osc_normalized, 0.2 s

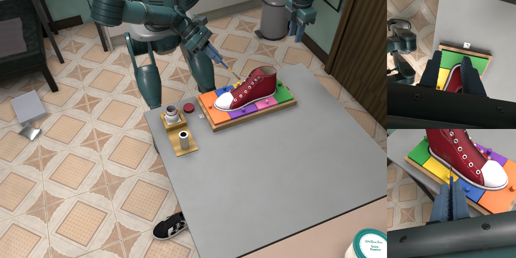R 342 83 866, 60 51 -61, 71 -70 11, 6. L 402 351 922, -1 0 -100, 100 -1 -1, 30. Base. Camera 1222 -303 1647, -61 19 -77, 36 93 -6

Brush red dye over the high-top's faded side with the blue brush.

[0.039, 0.233, -0.020, -0.022, 0.024, -0.002, 1.00, 0.000, 0.000, 0.000, 0.000, 0.000, 0.000, 0.45, 0.000, 0.000, 0.000]
